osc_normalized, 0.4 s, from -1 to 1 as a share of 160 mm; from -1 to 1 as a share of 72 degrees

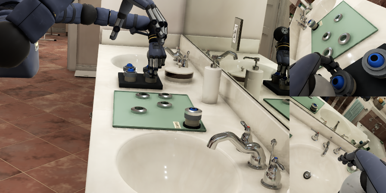R 391 -420 335, 0 0 -100, 98 -20 0, 96, tips 15 -12 123, 21 106 124, 4 106 125, -13 107 122, -28 104 102. L 605 307 62, 0 0 -100, 6 100 0, 49, tips 20 -14 124, 24 -78 126, 6 -78 126, -10 -43 56, -22 -42 51. Base. Camera 202 -1426 497, 20 93 -29, 98 -19 8

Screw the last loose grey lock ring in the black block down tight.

[0.000, 0.000, 0.000, 0.000, 0.000, 0.000, -1.00, 0.000, 0.000, 0.000, 0.000, 0.000, 0.000, 0.000, 0.000, 0.000, 0.000, 0.000, 0.000, 0.000, 0.000, 0.000, 0.000, -0.003, -0.006, -0.001, -0.001, 0.004, 0.29, -0.021, 0.000, -0.006, 0.000, 0.000, 0.000, 0.000, 0.000, 0.000, 0.000, 0.000, 0.000, 0.000, 0.000, 0.000, 0.000, 0.000, 0.000]
